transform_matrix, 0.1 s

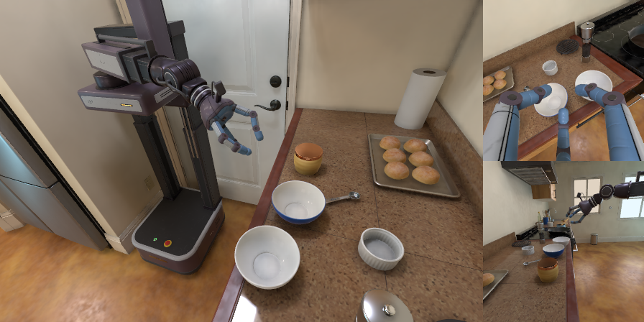R 342 699 1185, 30 79 -53, 56 -60 -57, 43, tips 0 -30 147, 26 15 147, -26 15 147. Camera 754 858 1477, -73 -32 -61, -35 93 -8
matrix: 0.771 0.561 0.301 0.342 0.126 -0.597 0.792 0.699 0.624 -0.573 -0.531 1.185; gripper: 0.043; thumb: 0.000 -0.030 0.147; index: 0.026 0.015 0.147; middle: -0.026 0.015 0.147

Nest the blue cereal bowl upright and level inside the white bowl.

matrix: 0.772 0.560 0.300 0.342 0.127 -0.599 0.790 0.699 0.623 -0.572 -0.534 1.156; thumb: 0.000 -0.031 0.147
